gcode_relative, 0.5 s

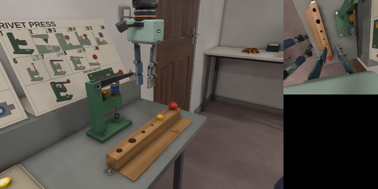R 535 58 190, 1 0 -100, 100 -6 1, 32. Base. Camera 222 540 375, 52 -77 -38, -83 -55 -1

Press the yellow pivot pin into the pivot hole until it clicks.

G91 G1 X-38.3 Y-24.9 Z-83.3 A-0.1 B0.6 C0.0 S31.7
